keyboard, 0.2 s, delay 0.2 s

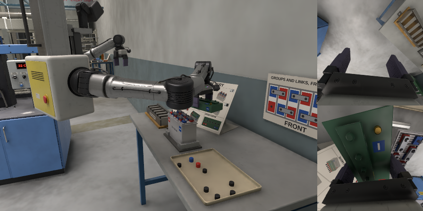R 214 276 1005, 0 100 0, -81 0 -59, 84. L -281 109 1538, 0 100 0, 74 0 -68, 94. Base. Camera 477, -1 27 96, 100 3 0

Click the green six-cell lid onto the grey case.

R> a4 f5 w2 e3 x8
